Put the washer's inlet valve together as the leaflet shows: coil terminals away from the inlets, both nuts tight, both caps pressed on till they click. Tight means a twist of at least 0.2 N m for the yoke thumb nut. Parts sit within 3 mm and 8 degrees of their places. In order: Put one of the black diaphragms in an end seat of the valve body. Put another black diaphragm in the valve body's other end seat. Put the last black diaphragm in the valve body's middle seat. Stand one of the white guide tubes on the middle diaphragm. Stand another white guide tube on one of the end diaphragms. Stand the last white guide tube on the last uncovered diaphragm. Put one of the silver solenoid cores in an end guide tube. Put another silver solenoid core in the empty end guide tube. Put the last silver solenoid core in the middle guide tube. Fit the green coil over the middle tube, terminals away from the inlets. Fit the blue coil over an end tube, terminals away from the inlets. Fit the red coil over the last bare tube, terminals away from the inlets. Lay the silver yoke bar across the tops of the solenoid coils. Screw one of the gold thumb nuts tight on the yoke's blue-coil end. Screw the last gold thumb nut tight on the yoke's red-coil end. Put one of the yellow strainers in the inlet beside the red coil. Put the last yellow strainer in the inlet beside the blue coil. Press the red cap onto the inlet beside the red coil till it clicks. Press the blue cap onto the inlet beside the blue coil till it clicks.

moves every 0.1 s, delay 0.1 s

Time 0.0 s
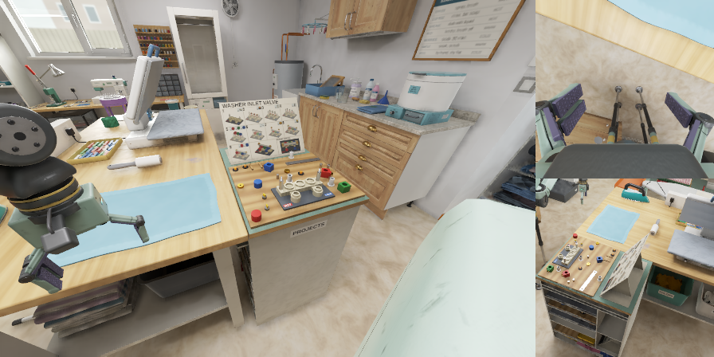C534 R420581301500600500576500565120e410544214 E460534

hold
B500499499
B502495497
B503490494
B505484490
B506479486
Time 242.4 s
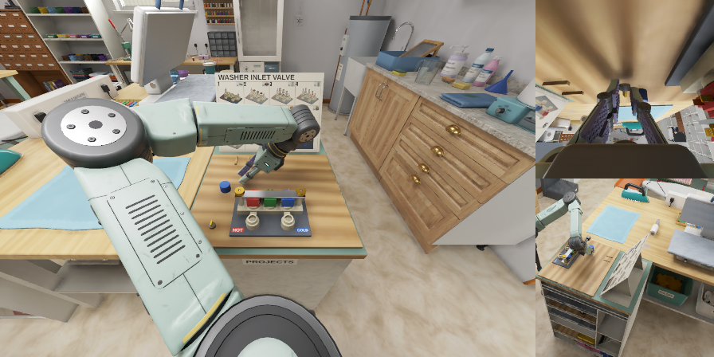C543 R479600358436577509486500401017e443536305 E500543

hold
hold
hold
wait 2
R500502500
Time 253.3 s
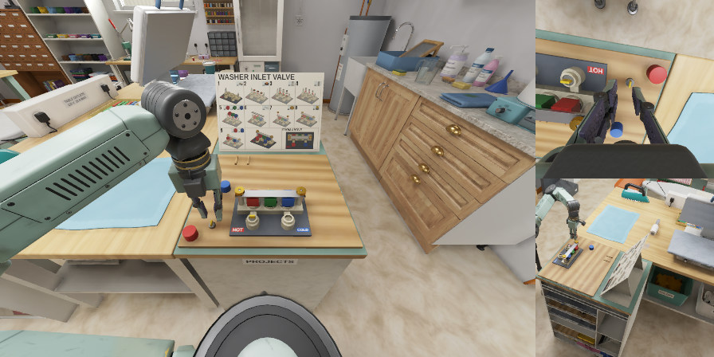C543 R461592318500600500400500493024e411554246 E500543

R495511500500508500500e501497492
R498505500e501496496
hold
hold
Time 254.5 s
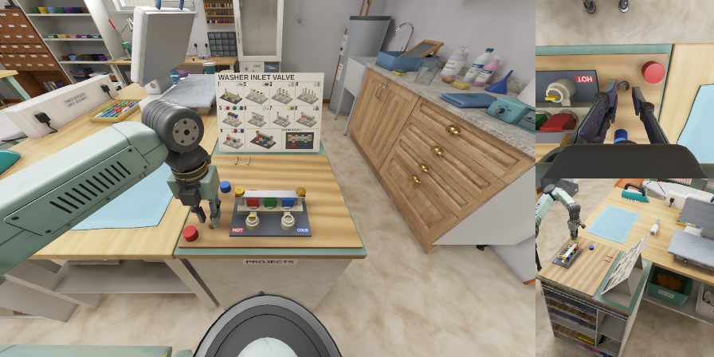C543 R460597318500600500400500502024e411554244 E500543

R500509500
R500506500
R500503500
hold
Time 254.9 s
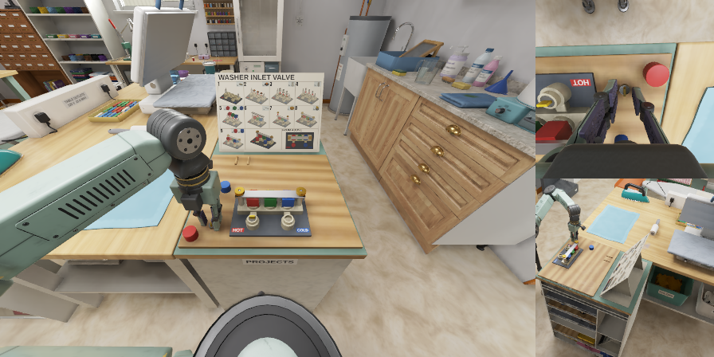C543 R460601318500600500400500503024e410556244 E500543

hold
R500500500500500500476
hold
hold
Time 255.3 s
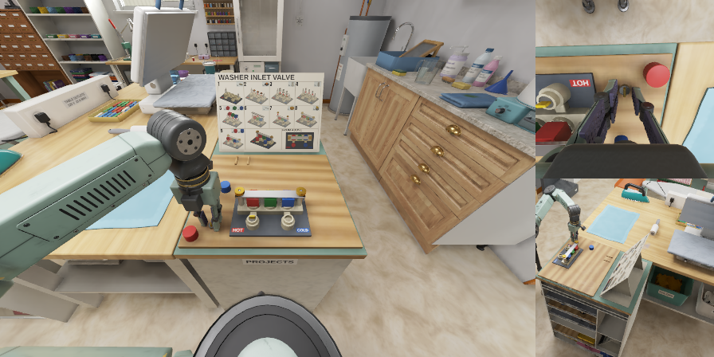C543 R460601318500600500400500503014e410556244 E500543

hold
hold
hold
hold
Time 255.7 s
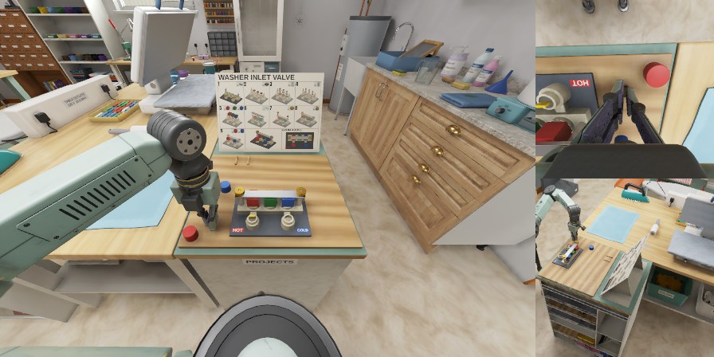C543 R460601318500600500400500503003e410556244 E500543

hold
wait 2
R503488500500502500500
R509475500500507500500
R522469500500519500500
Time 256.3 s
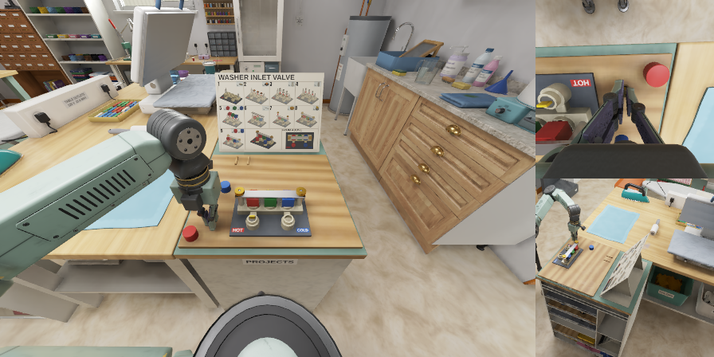C543 R461597318500600500400500505003e411554245 E500543

R535469500500531500500
R546476500500540500500
R552483500500546500500
R555492500499548500500
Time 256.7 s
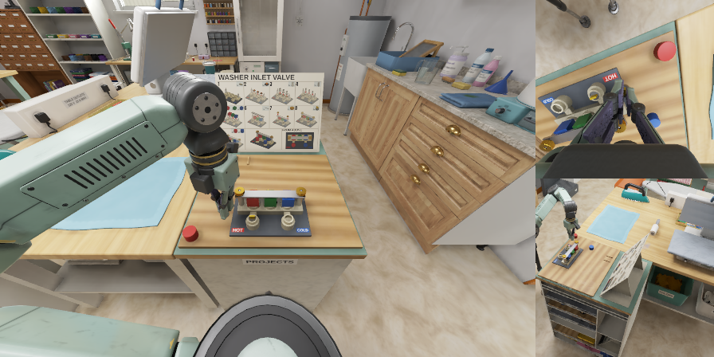C543 R476586318500600501414499551003e413550262 E500543

R555497500499548500500
R553502499500547500500
R549506499500543499500
R539509500500534499500
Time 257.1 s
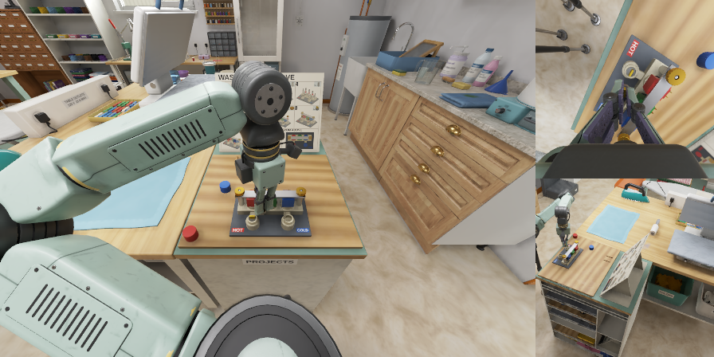C543 R499585317499600501466499594003e421551287 E500543

R529510500500526499500
R517509500500515499500e509502515
R509508500500508500500e504496503
Re501496499
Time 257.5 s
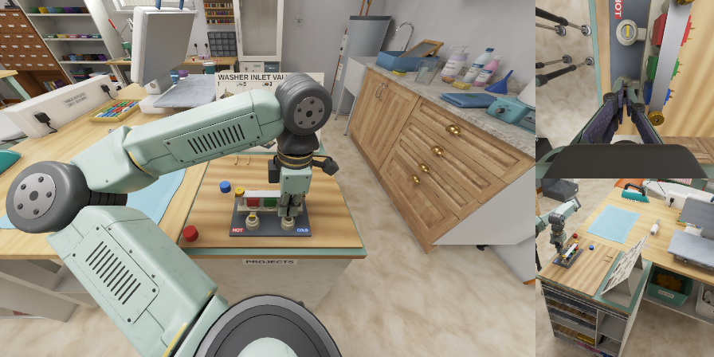C543 R510589317500600500498500600003e426552295 E500543

hold
hold
hold
hold
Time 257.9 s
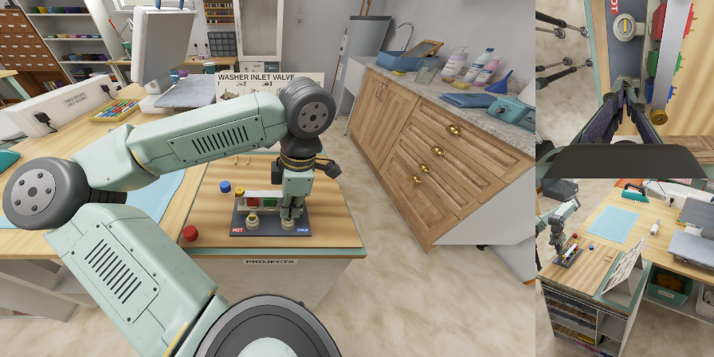C543 R510589317500600500500500600003e426551295 E500543

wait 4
R500501500
R500501500500499500500
R500502500
R500502500
R500503500
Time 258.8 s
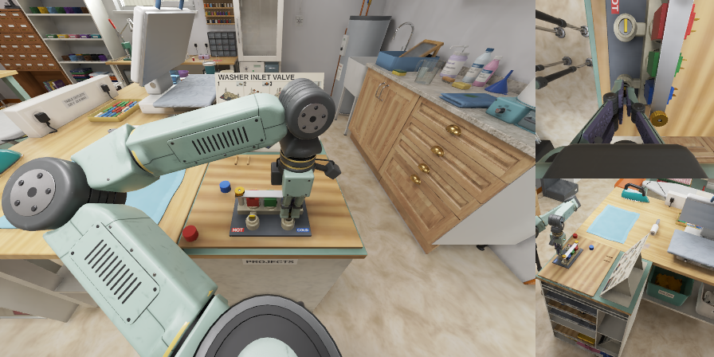C543 R510590318500600500499500600003e426552295 E500543

R500504500
R500507500
R500509500
hold
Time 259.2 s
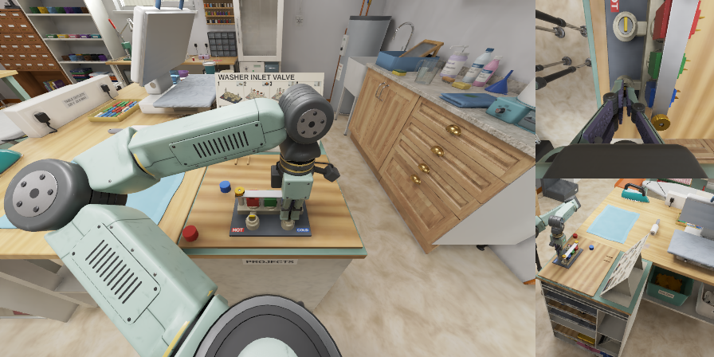C543 R510593317500600500499500600003e425553295 E500543

hold
hold
R500500500500500500510
hold
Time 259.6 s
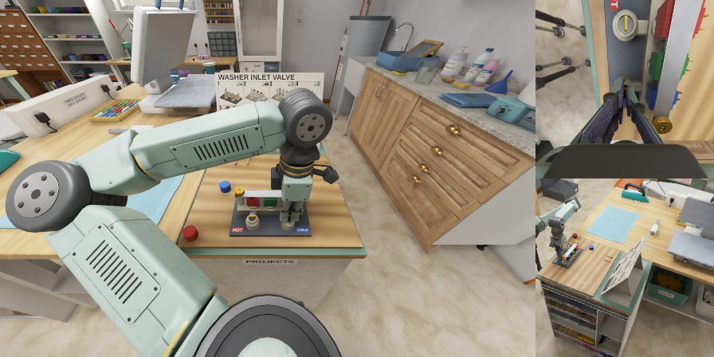C543 R510593318500600500499500600008e425553295 E500543

hold
hold
hold
hold
R500488500
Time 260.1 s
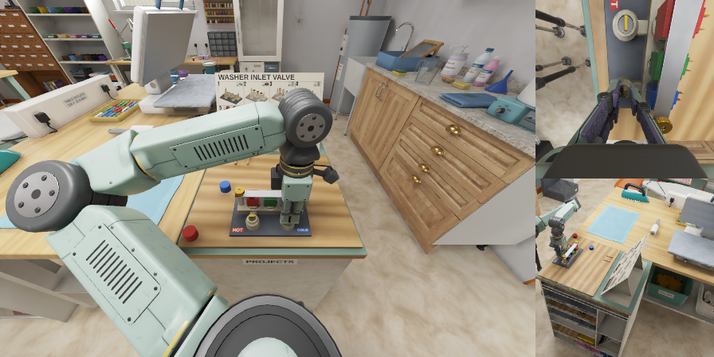C543 R510593317500600500499500600016e425553295 E500543

R497475500500502500500
R487466499500510500500e497487486
R474464497500519500537e490489475
R462472495500527500500e482497465
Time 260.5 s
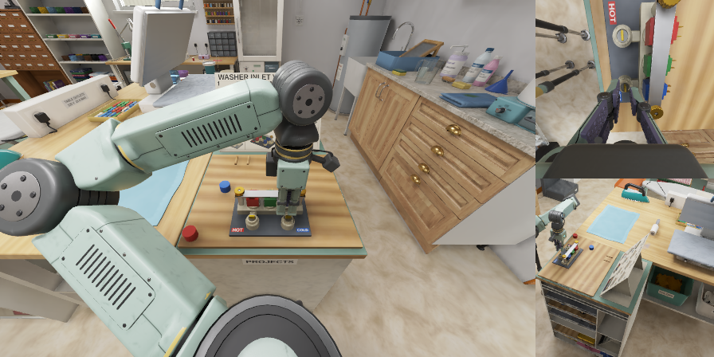C543 R505580317500600501513499599017e423549290 E500543

R453483495500534500500e478505457
R449495495499537501500e477507450
R448502494499538501500e479509447
R447508494500539501500e482513448
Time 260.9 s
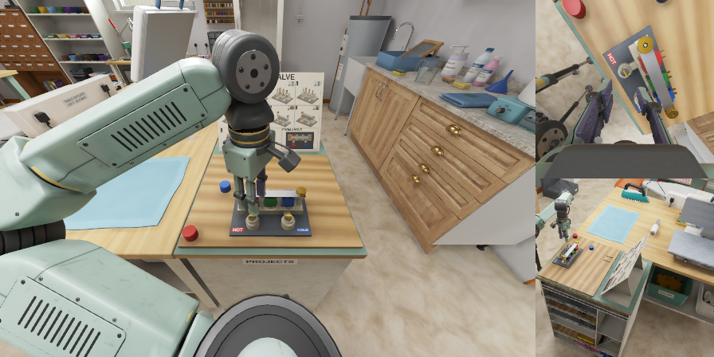C543 R484576315500600501560499580049e414552270 E500543

R448513494500538501500e485517450
R450517495500537501500e489518454
R450520494499536501500e492517454
R454521495499533501500e496511455
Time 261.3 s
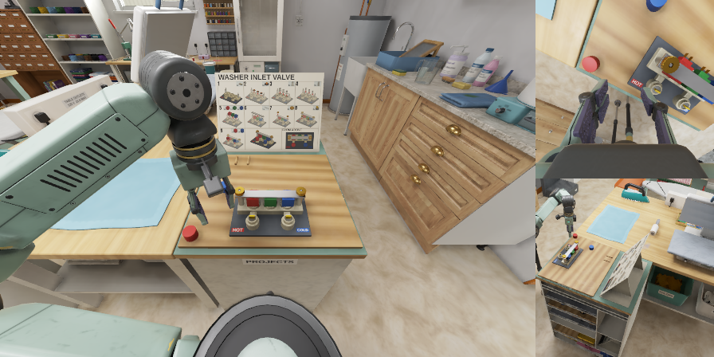C543 R463583312501600500593499537053e409560250 E500543

R461522496500529501500e500506459
R470522497500523501500e502502467
R478520497500516501500e502502475
R487515498500509501500e502499482
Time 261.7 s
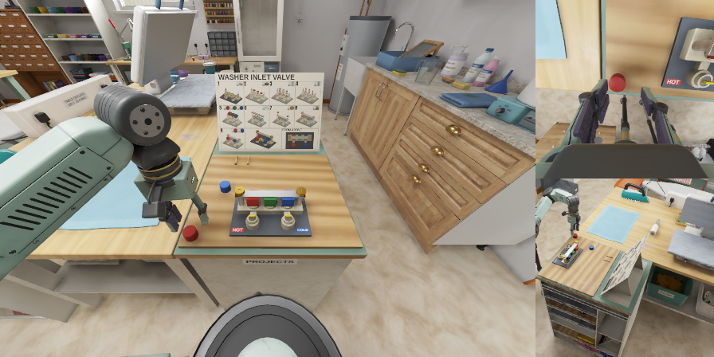C543 R449592311501600500600499504053e409562236 E500543

R494510499e502497489
R498505501501501501500e502496495
hold
R500500500500500500500
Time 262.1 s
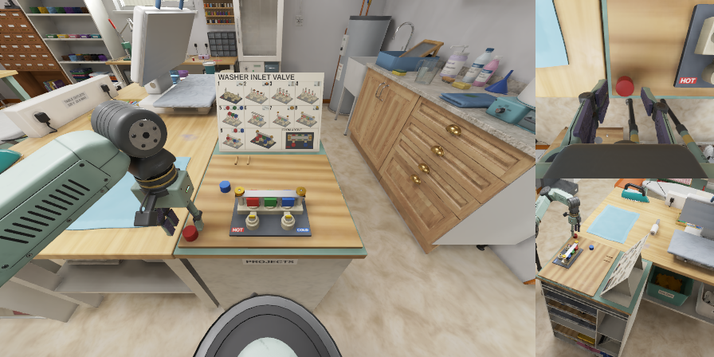C543 R448594311500600500600500501053e410561233 E500543

hold
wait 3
R501504500e501497497
R501509500e502495494
R500513500e503493491
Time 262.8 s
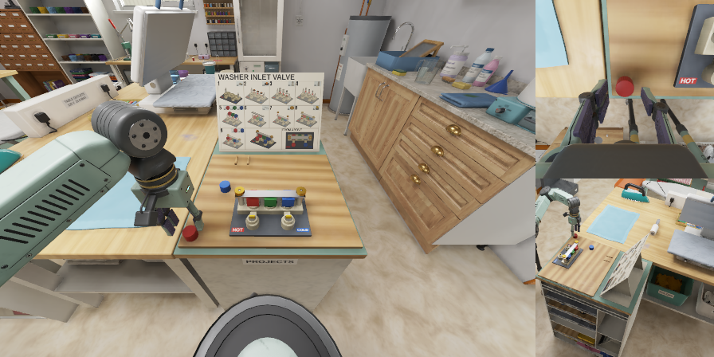C543 R448595311500600500600500501053e411560232 E500543

R500515500e502496493
R500513500e501500497
R500508500
R500504500
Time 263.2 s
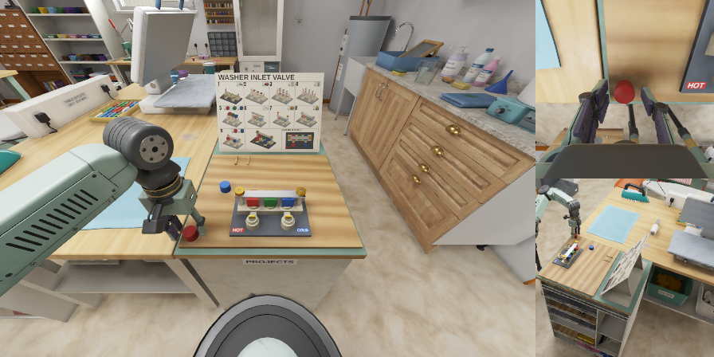C543 R448601311500600500600500501053e411559230 E500543

hold
hold
R500500500500500500460
R500500500500500500460
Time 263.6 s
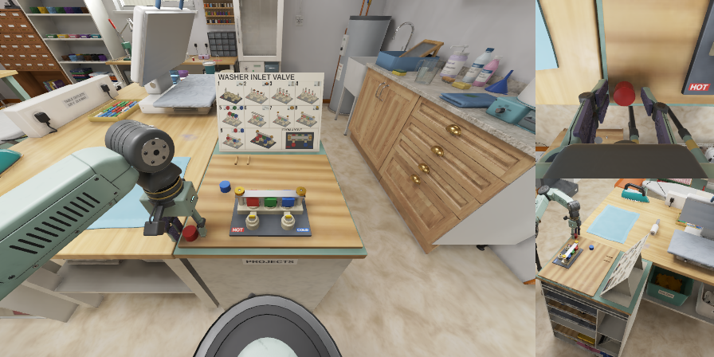C543 R448602311500600500600500501053e411559230 E500543

R500500500500500500460
R500500500500500500460
R500500500500500500460
hold
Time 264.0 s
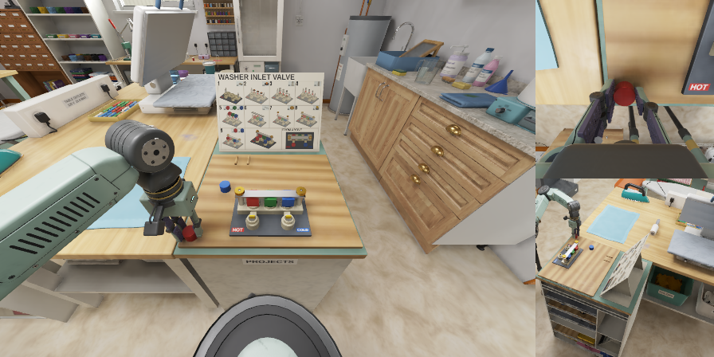C543 R448602311500600500600500501032e411559230 E500543

hold
hold
hold
hold
R504488500
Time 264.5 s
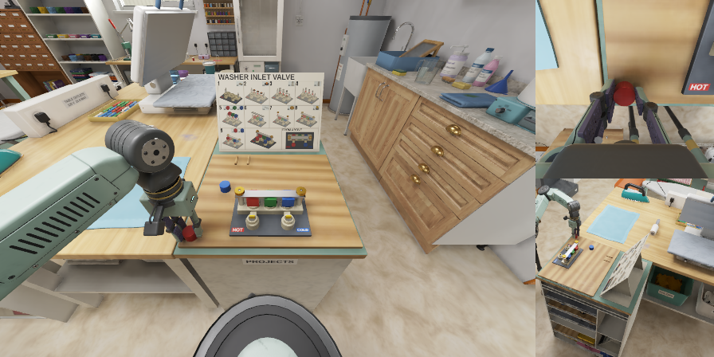C543 R448602311500600500600500501032e411559230 E500543

R510476502
R524470504
R537470507e506470524
R546476509e508468529
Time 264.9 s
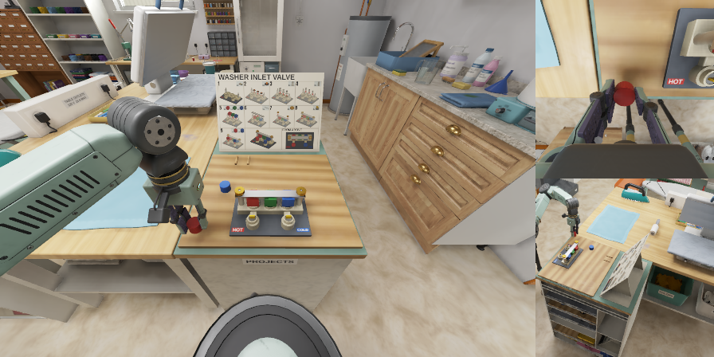C543 R457590312499600500600501501032e413551237 E500543

R550482509e505479538
R550490508e503490544
R548495509e503495547
R540501507e503501542
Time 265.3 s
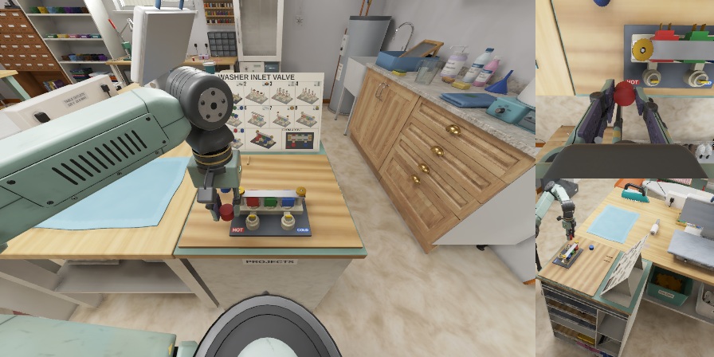C543 R478585316499600500600501501032e415543254 E500543

R530505505e503501531
R519507503
R509507502
R503505501
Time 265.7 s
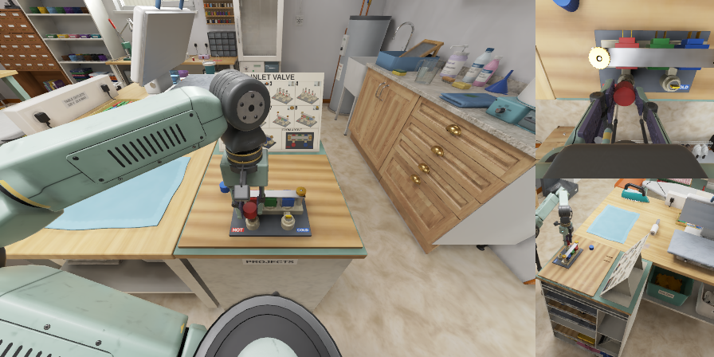C543 R487587318500600500600500501032e416543264 E500543

hold
hold
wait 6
R500502500
R500505500
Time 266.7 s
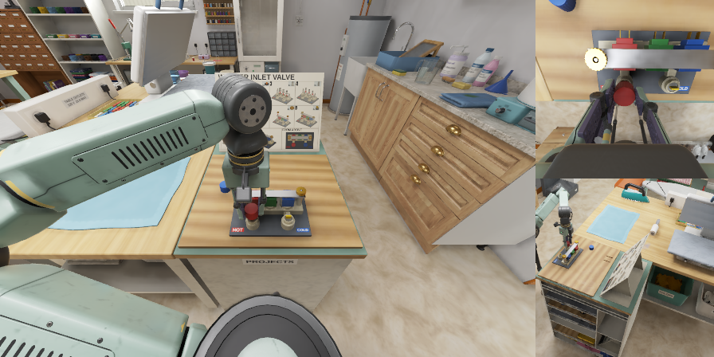C543 R487588318500600500600500501032e416544264 E500543

R500506500
R500506500
R500506500
R500507500
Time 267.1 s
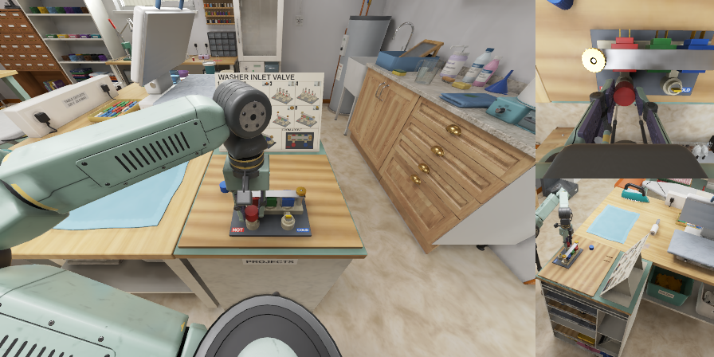C543 R487590318500600500600500501032e416545264 E500543

R500506500
R500504500
R500502500
hold
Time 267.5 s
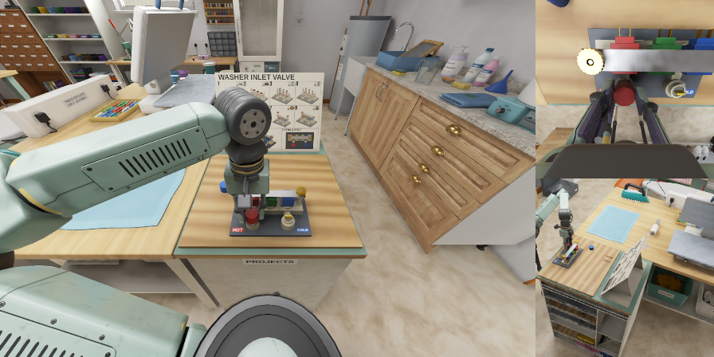C543 R487593318500600500600500501032e415546264 E500543

hold
hold
R500502500
R500504500
R500505500
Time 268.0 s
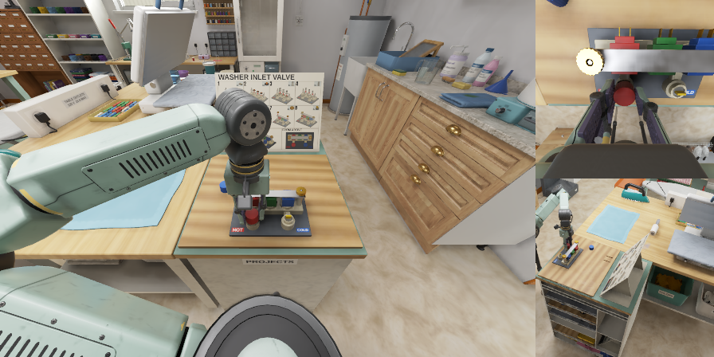C543 R487593318500600500600500501032e415546264 E500543

R500504500
R500505500
R500506500
R500506500
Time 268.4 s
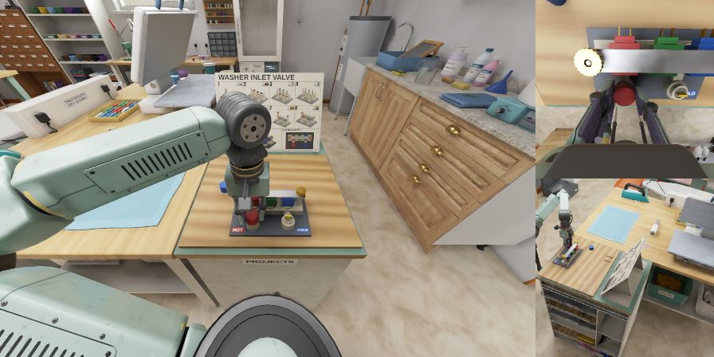C543 R487594318500600500600500501032e415546265 E500543

hold
R500503500
R500500500
R500498500
R500497500
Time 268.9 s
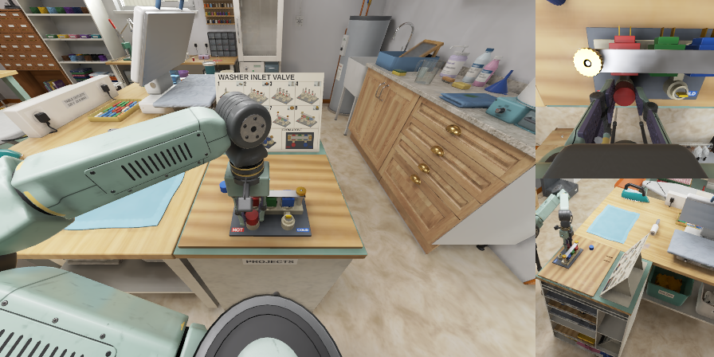C543 R487594318500600500600500501032e415546264 E500543

hold
hold
R500498500
R500499500500500500515
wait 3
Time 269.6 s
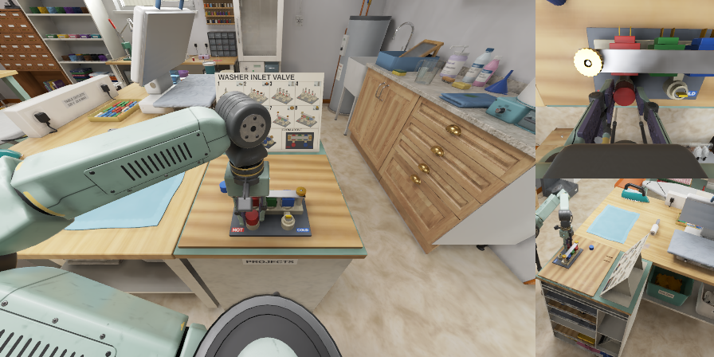C543 R487594318500600500600500501040e415546264 E500543

R500501500
hold
hold
hold
R500489500e502493497
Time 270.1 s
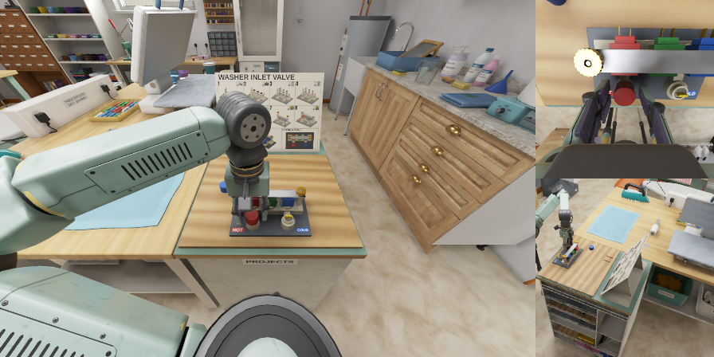C543 R487594318500600500600500501047e415546264 E500543

R499476501
R497464505
R493460511500500500506e505494509
R485467521
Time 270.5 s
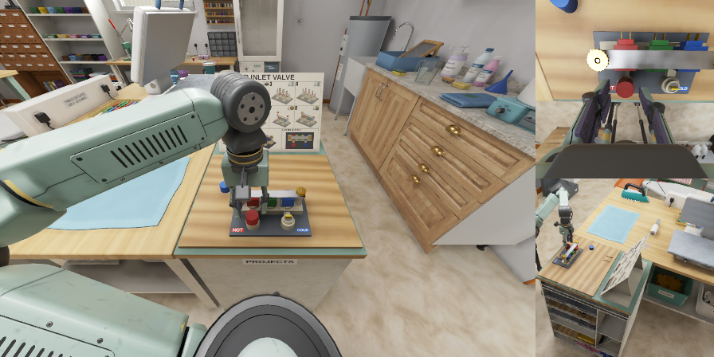C543 R486581320500600500600500501047e417542265 E500543

R477479531
R474495537
R473507539
R473517538e499511513
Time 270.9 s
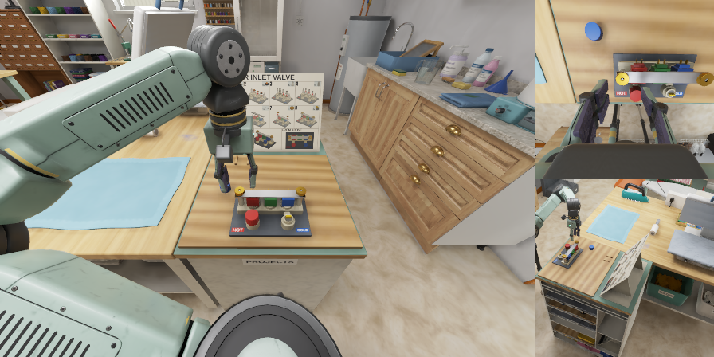C543 R475576334501600500600499501053e417545271 E500543

R474523537
R477526532
R480528528
R485526521
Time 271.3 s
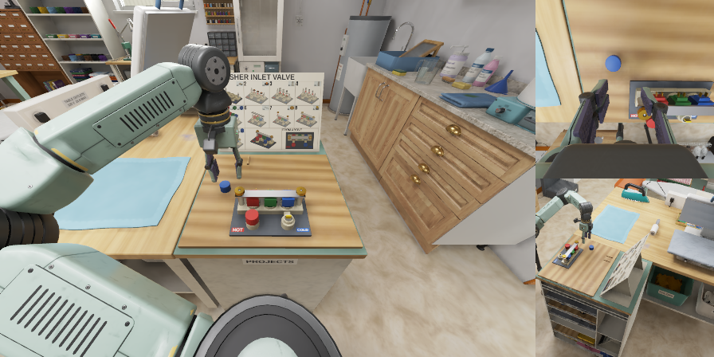C543 R466585346501600499600499501053e416551276 E500543

R490523514
R495517508
R498511504
R499505501
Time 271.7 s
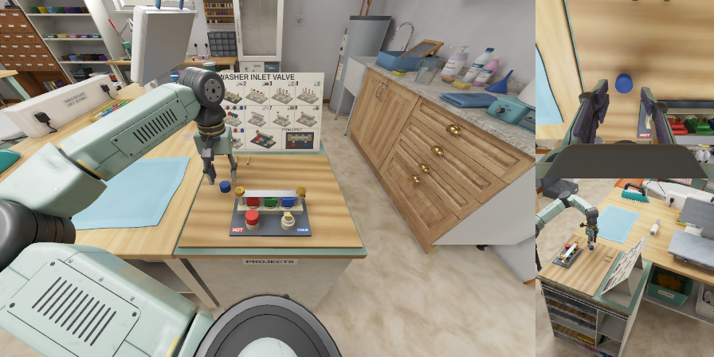C543 R463593352500600500600500501053e416555278 E500543

hold
hold
hold
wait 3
R500504500
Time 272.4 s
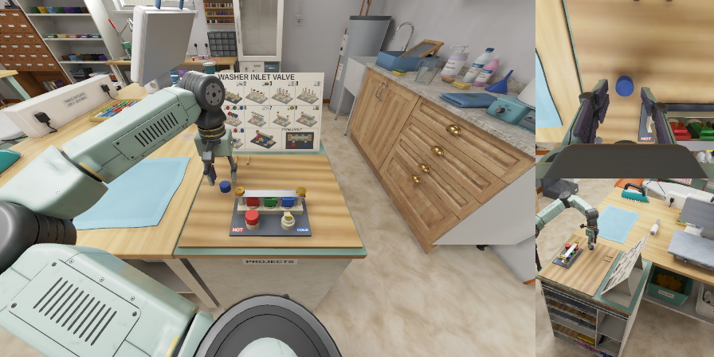C543 R463594352500600500600500501053e416555278 E500543

R500509500
R500514500
R500515500
R500513500
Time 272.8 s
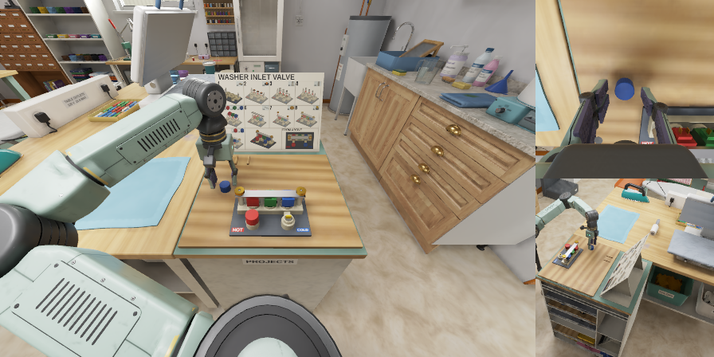C543 R463599352500600500600500501053e415558278 E500543

R501509500
R500504500
R500501500
R500500500500500500460
